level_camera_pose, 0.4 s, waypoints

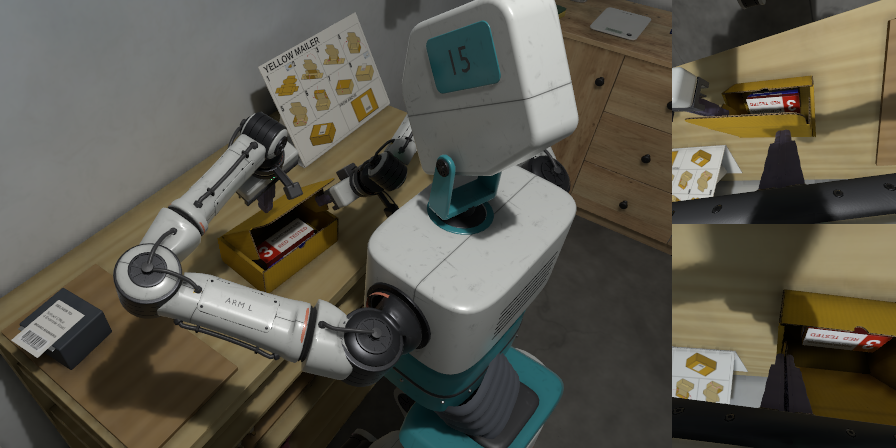R -27 900 992, -51 72 48, -70 -3 -71, 2. L -140 791 855, -10 93 36, -68 20 -70, 0. Base. Camera 1025, 0 70 71, 100 0 0
R493725498449572548430497429002 L465698464490593536432520430000 B500500500

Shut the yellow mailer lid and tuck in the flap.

R493726498450573547430497429024 L478701472501594534433526430000
